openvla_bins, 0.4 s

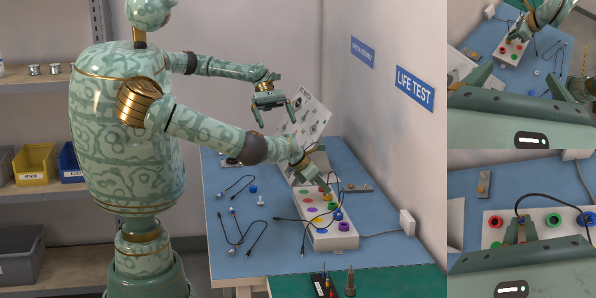R 329 125 1916, 66 64 40, 24 33 -91, 15. L 187 -93 2053, 28 84 -47, -94 15 -29, 110. Base. Camera 898, -4 -93 -35

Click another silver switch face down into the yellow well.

128 130 129 128 128 128 0 128 128 128 128 128 128 255 128 128 128
